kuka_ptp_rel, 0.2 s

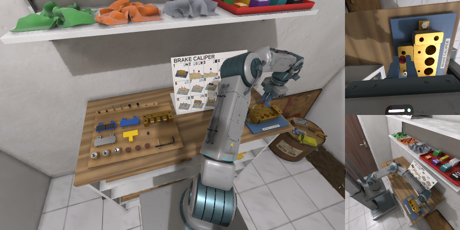R joints 29 51 -50 71 39 74 13, 419 -505 76, 0 1 -100, -100 0 0, 14. Torso joints 462. Base. Head -15 49. Camera -1 128 611, 64 -17 -75, -26 -96 0

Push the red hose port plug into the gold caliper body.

PTP_REL {A1 0.62, A2 0.76, A3 0.00, A4 -0.73, A5 0.47, A6 0.10, A7 -0.31}
GRIP(0.0)
